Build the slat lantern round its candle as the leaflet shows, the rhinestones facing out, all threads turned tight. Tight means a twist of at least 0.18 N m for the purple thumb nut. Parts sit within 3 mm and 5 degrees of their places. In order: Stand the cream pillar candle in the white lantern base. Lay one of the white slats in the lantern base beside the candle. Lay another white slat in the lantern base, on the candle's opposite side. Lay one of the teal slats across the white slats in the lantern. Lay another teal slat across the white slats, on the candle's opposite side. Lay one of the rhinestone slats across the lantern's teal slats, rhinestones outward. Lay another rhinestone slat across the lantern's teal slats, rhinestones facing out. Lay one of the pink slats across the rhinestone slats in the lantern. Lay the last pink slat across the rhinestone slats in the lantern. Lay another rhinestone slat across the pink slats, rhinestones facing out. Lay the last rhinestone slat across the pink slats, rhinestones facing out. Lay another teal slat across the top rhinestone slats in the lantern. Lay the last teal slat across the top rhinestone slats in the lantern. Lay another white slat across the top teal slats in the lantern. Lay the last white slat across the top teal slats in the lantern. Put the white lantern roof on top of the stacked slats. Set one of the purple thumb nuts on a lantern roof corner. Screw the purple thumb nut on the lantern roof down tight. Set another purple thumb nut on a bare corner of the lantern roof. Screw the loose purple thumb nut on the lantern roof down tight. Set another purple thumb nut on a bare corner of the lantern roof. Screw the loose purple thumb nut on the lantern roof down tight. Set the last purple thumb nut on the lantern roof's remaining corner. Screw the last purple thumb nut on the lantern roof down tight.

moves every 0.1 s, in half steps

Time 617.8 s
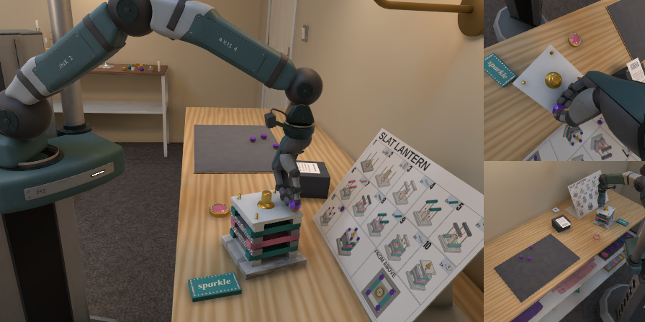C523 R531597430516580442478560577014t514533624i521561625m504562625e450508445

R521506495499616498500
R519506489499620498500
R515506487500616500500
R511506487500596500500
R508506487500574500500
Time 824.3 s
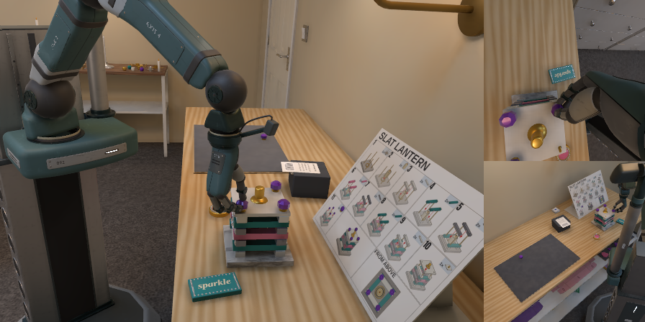C523 R502597425544580541442560445009t514536625i521559625m504560625e427496462

R496508515500608500500
R499508516501600502500
R503508508501564502500
hold
hold
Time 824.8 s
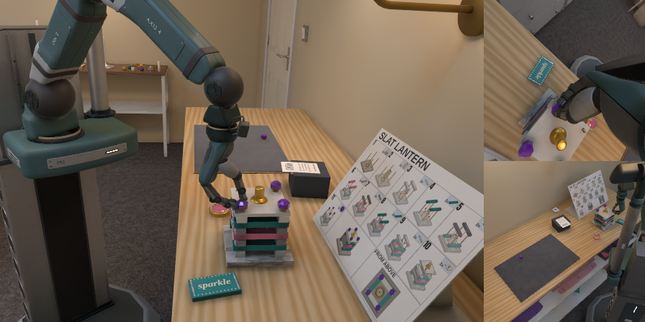C523 R501597426560580505421560493009t514536625i521559625m504560625e425493465

hold
R504504499t501503499i500498499m500498500
R503502498t501500500i500501500m500499500
R502500499t500498500i500502500m500502500
R500498497500504500500t500496500i500504500m500505500
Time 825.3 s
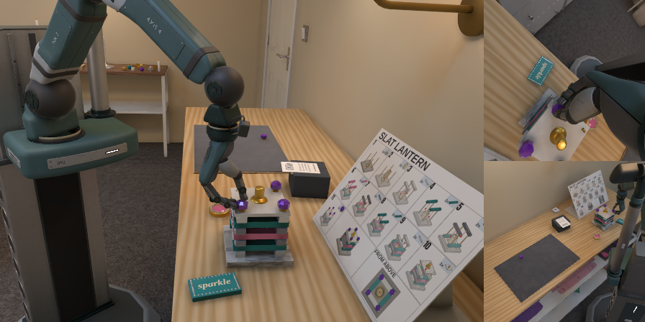C523 R501597426560580505420560493011t514534625i521561625m504561625e425493465

R499498498t500488500i500510500m500510500
Rt501487500i500511500m500509500
Rt501491500i500508500
Ri500503500
Rm500501500
Rt500506500i500496500m500495500
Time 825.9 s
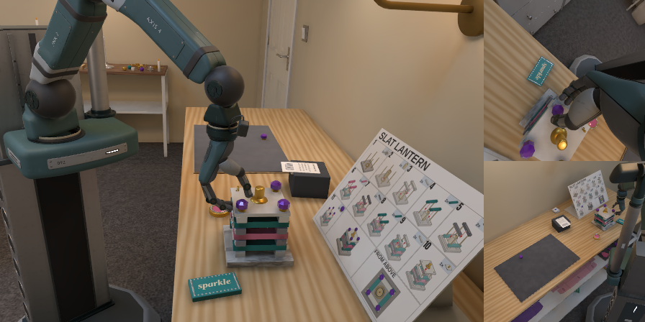C523 R501597426560580505420560494034t515522625i521571625m504571625e425493465

R502502499500498500500
R504504499500496500500i500495500
R502502499500492500500t501503499i500499500m500499500
R498498497500482500500t501507498i500496499m500498499
R499496491500450500500t500502500i500499500m500499500
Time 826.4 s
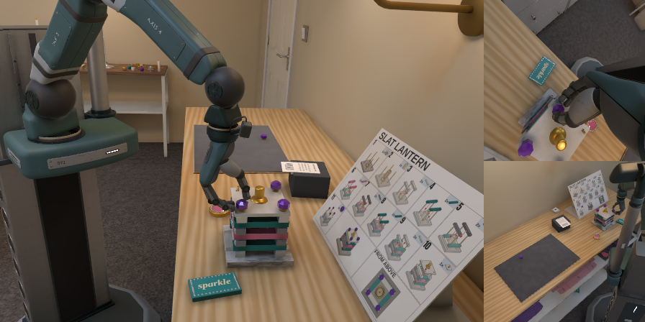C523 R502597426559580509421560488021t515530624i521566625m504566625e425493465

R505498487500416500500t500504499i500497499m500498499
R510500483500398500500t500506498i500496499m500498499
R514500485500392500500t500497501i500500501m500501501
R515500490500390500500i500502501m500501501
R517500493499390498500
